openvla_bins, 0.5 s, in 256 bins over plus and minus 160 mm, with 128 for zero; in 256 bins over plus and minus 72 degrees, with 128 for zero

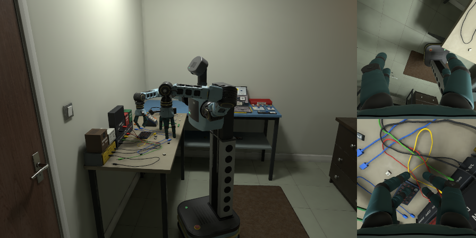R -289 50 1958, 3 97 24, -92 12 -37, 23, tips 19 -19 131, 19 19 131, -19 19 131, -19 -20 131. L -58 64 1296, 1 95 31, -30 -30 91, 112, tips 19 66 131, 19 -66 131, -19 -66 131, -19 66 131. Base. Camera 1600, -1 -95 -31

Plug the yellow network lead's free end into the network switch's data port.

168 139 201 123 171 141 53 128 128 128 128 128 128 128 128 128 128 128 128 128 128 128 128 128 128 255 128 128 128 128 128 128 128 128 128 128 128 128 128 128 128
